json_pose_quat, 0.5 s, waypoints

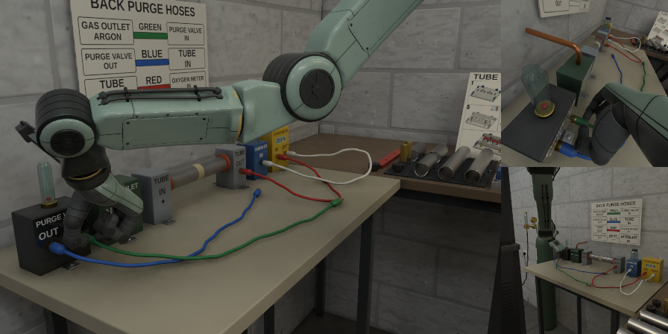R 455 507 893, 32 22 -92, 15 -97 -18, 5, tips 23 39 128, 24 71 131, 8 54 75, -14 52 67. Base. Camera -216 832 1207, 66 -71 -25, -73 -68 -1
{"arm": {"position": [0.455, 0.507, 0.893], "rotation": [0.100, -0.979, -0.059, -0.169], "gripper": 0.005, "thumb": [0.023, 0.039, 0.128], "index": [0.024, 0.071, 0.131], "middle": [0.008, 0.054, 0.075], "ring": [-0.014, 0.052, 0.067]}, "base": [0.000, 0.000, 0.000]}

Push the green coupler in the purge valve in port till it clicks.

{"arm": {"position": [0.442, 0.505, 0.891], "rotation": [0.104, -0.976, -0.065, -0.180], "thumb": [0.023, 0.038, 0.129], "index": [0.024, 0.074, 0.131], "middle": [0.008, 0.052, 0.085], "ring": [-0.014, 0.050, 0.074]}}
